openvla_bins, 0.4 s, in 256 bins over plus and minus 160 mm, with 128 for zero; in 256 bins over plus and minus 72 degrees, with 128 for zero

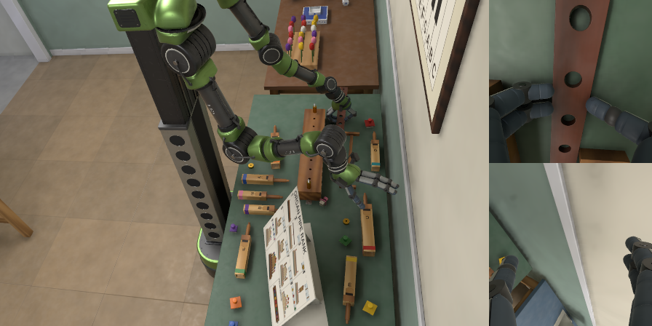R 394 102 1245, 80 59 7, 38 -42 -82, 126, tips 0 -75 146, 12 74 147, -12 74 147. L 473 -207 2044, 15 64 75, 97 6 -24, 33, tips 0 25 127, 12 -25 130, -12 -25 130. Base. Camera 1481, -14 -64 -76

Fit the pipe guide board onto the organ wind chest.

128 128 128 128 128 128 255 128 128 128 128 128 128 128 128 128 126 120 118 128 128 128 30 128 127 128 128 130 128 128 129 127 128 128 128
